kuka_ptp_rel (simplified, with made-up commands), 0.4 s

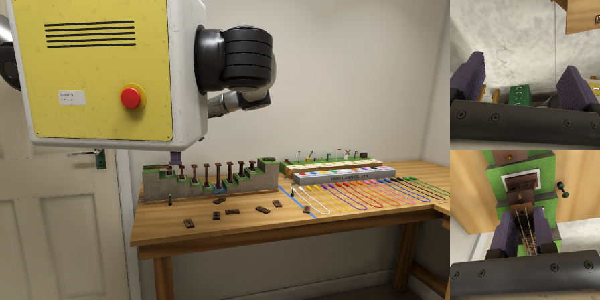R joints 80 4 -104 85 -99 74 -30, 477 75 153, -1 1 -100, -92 -38 1, 23. L joints 16 125 11 116 133 -98 28, 302 410 602, 0 0 -100, 0 -100 0, 94. Torso joints 653. Base. Camera -502 -285 444, 96 16 -24, 16 -99 0

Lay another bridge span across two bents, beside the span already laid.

R: PTP_REL {A1 -0.62, A2 -0.31, A3 -0.34, A4 -0.72, A5 -0.42, A6 -0.47, A7 -0.21}
R: GRIP(0.4)
